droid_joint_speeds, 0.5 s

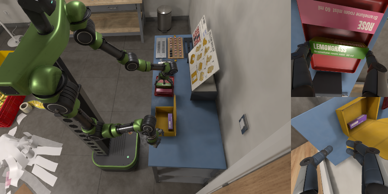R joints 0 -1 115 -20 -108 -74, 496 -211 1020, 31 31 -90, 25 88 40, 33, tips 0 -26 145, 12 24 146, -12 24 146. L joints 14 30 40 -12 -108 -14, 524 360 835, 0 5 -100, -100 2 0, 126, tips 0 76 145, 12 -76 145, -12 -75 146. Torso joints 779. Base. Camera 525 -636 2155, -10 54 -83, 99 5 -9

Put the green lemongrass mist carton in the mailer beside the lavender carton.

[0.00, 0.00, 0.01, 0.00, 0.00, 0.00, 0.74, 0.000, 0.000, 0.000, 0.000, 0.000, 0.000, 0.000, 0.000, 0.000, 0.01, -0.43, 0.92, -0.01, -0.11, -0.09, 0.11, 0.000, -0.013, 0.004, 0.000, 0.016, 0.006, 0.000, 0.016, 0.007, 0.000, 0.000, 0.000, 0.000]
